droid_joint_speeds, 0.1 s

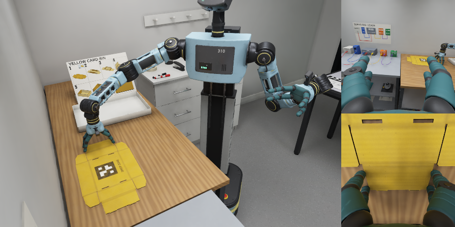R joints 53 54 -59 53 -107 78 -142, 515 -498 10, 0 0 -100, 73 -69 0, 112, tips 19 -72 128, 19 72 128, -19 71 128, -19 -71 128. L joints -9 16 50 131 -81 79 -131, 412 330 318, 77 -63 -7, -63 -78 5, 112, tips 19 66 131, 19 -66 131, -19 -66 131, -19 66 131. Torso joints 728. Base. Camera 1309 223 753, -80 -32 -50, -35 94 -4

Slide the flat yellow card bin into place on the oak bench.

[-0.33, 0.40, 0.03, 0.87, 0.07, -0.06, 0.76, 0.00, 0.000, 0.000, 0.000, 0.000, 0.000, 0.000, 0.000, 0.000, 0.000, 0.000, 0.000, 0.000, 0.00, 0.00, 0.01, 0.01, 0.01, 0.01, 0.00, 0.00, 0.000, 0.000, 0.000, 0.000, 0.000, 0.000, 0.000, 0.000, 0.000, 0.000, 0.000, 0.000, 0.000, 0.000, 0.000, 0.00]
